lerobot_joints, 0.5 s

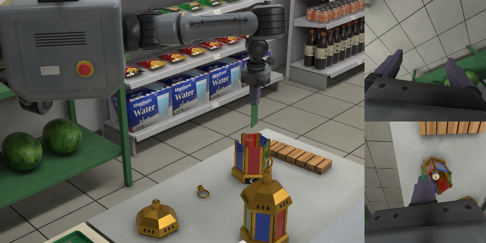R joints 68 109 -84 110 -74 1 -50, 241 -606 261, 0 -1 -100, -62 -78 0, 2. L joints 30 -12 -28 78 15 -109 16, 535 -2 199, 0 0 -100, 0 100 0, 94. Torso joints 530. Base. Camera -1435 -239 998, 90 -5 -43, -7 -100 -3
{"right_j1.pos": 68.3, "right_j2.pos": 108.7, "right_j3.pos": -83.9, "right_j4.pos": 109.7, "right_j5.pos": -73.9, "right_j6.pos": 1.2, "right_j7.pos": -50.1, "right_grip.pos": 2, "left_j1.pos": 29.7, "left_j2.pos": -11.6, "left_j3.pos": -28.5, "left_j4.pos": 77.6, "left_j5.pos": 14.6, "left_j6.pos": -109.5, "left_j7.pos": 16.4, "left_grip.pos": 100, "t1.pos": 529.6, "forward.pos": 0.0, "left.pos": 0.0, "turn_left.pos": 0.0}

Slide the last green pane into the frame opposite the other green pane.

{"right_j1.pos": 66.6, "right_j2.pos": 117.1, "right_j3.pos": -86.6, "right_j4.pos": 126.4, "right_j5.pos": -69.5, "right_j6.pos": -1.7, "right_j7.pos": -45.5, "right_grip.pos": 0, "left_j1.pos": 29.7, "left_j2.pos": -11.6, "left_j3.pos": -28.5, "left_j4.pos": 77.5, "left_j5.pos": 14.6, "left_j6.pos": -109.4, "left_j7.pos": 16.5, "left_grip.pos": 100, "t1.pos": 529.9, "forward.pos": 0.0, "left.pos": 0.1, "turn_left.pos": 0.0}
